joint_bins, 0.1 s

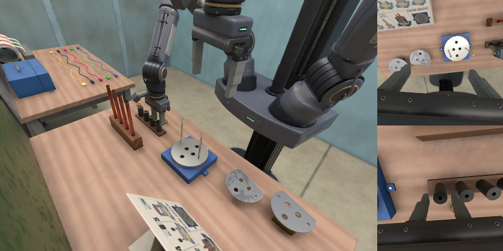R joints 5 50 8 101 -46 38 26, 472 -179 67, 0 0 -100, 22 -98 0, 41. L joints -20 23 3 83 -20 83 28, 460 122 389, 0 0 -100, 0 -100 0, 110. Torso joints 500. Base. Camera 694 397 552, -43 -64 -64, -86 52 5

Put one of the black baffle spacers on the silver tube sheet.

128 128 128 128 128 128 128 2 128 128 128 128 128 128 128 255 128 128 128 128
